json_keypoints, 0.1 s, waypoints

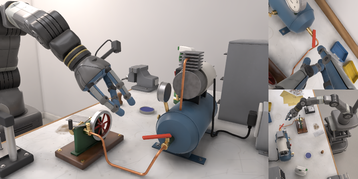R -15 -603 168, 24 -68 -69, -97 -23 -11, 0, tips 0 21 112, 21 0 131, 0 24 130, -18 0 131. Camera -369 -852 327, 82 50 -28, 53 -85 2
{"arm": {"points": [-44.2, -521.3, 250.8, -5.6, -600.5, 168.7, -25.0, -605.1, 166.5], "thumb": [0.0, 20.5, 112.1], "index": [20.9, 0.0, 131.4], "middle": [0.0, 23.8, 130.2], "ring": [-17.5, 0.0, 130.7]}}

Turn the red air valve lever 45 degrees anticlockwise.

{"arm": {"points": [-51.2, -509.1, 284.7, -13.8, -588.9, 202.7, -33.2, -593.2, 200.5], "thumb": [0.0, 22.5, 110.1], "index": [17.5, 0.0, 130.2], "middle": [0.0, 20.2, 129.5], "ring": [-17.4, 0.0, 130.7]}}
